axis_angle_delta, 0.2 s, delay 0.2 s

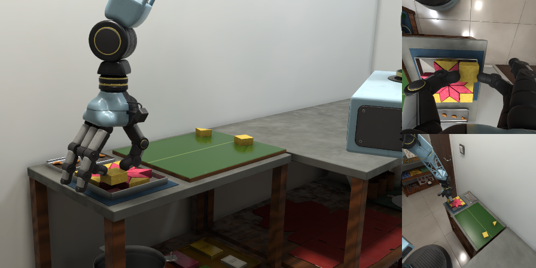R 668 73 838, 1 3 -100, 37 93 3, 34, tips 0 -30 158, 30 95 176, 0 27 160, -30 95 176. Camera 99 906 1174, 39 -89 -24, -91 -41 2

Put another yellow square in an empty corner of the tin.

position: 0.1 -0.1 -0.8; gripper: 1.9; thumb: 0.0 0.6 -0.2; index: 0.0 0.0 0.0; middle: 0.0 -0.8 -0.3; ring: 0.0 0.0 0.0
